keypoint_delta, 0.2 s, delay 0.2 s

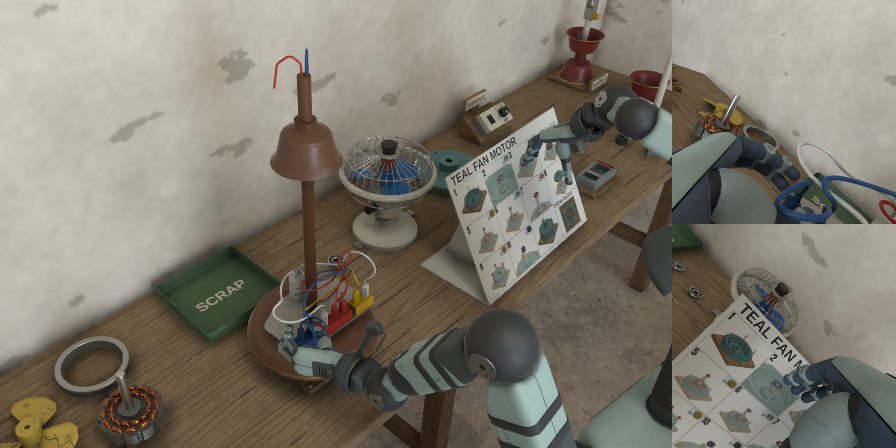R 412 748 1134, 0 100 0, -60 0 80, 81, tips 13 -10 103, 18 89 104, 3 90 105, -11 90 102. L -63 897 845, -28 16 95, 96 0 28, 25, tips 13 -22 104, 21 -59 106, 6 -60 105, -8 -34 53. Camera 1060, 0 61 79, 100 0 0

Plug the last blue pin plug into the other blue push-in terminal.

R501500499499500501499499501 L509501458504504502486504495t499507501i499495499m500498500r500500501
